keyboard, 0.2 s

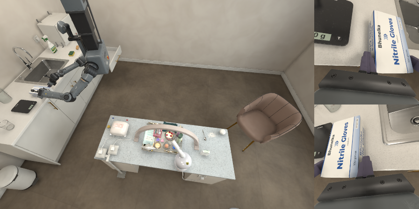R -1344 1282 1189, -72 69 -7, 1 12 99, 0. L -1365 1284 1034, -67 70 26, 25 -12 96, 0. Base. Camera 2246, 0 82 58, 100 0 0

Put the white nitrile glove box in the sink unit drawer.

R> a29 w5 l2 L> a28 w3 l2
